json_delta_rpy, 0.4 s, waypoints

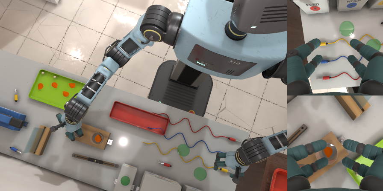R 500 -485 94, 38 -29 -88, -61 -80 0, 25, tips 19 -20 109, 19 20 109, -19 20 109, -19 -20 109. L 439 199 146, 37 -4 -93, -9 -100 0, 53, tips 18 35 131, 19 -34 131, -19 -34 131, -19 35 131. Base. Camera 453 -163 1136, -19 -5 -98, -32 95 1

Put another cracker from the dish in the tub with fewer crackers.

{"right": {"position": {"x": -92.8, "y": -78.1, "z": 2.3}, "rotation": {"roll": 0.0, "pitch": 0.2, "yaw": -28.1}, "thumb": {"thumb_x": 0.0, "thumb_y": 0.2, "thumb_z": -0.1}, "index": {"index_x": 0.0, "index_y": -0.1, "index_z": -0.1}, "middle": {"middle_x": 0.0, "middle_y": 0.1, "middle_z": -0.1}, "ring": {"ring_x": 0.0, "ring_y": -0.1, "ring_z": -0.1}}, "left": {"position": {"x": 0.2, "y": 0.0, "z": -0.1}, "thumb": {"thumb_x": 0.0, "thumb_y": 0.5, "thumb_z": 0.0}, "index": {"index_x": 0.0, "index_y": -0.9, "index_z": 0.0}, "middle": {"middle_x": 0.0, "middle_y": 0.2, "middle_z": 0.0}, "ring": {"ring_x": 0.0, "ring_y": 0.7, "ring_z": 0.0}}}
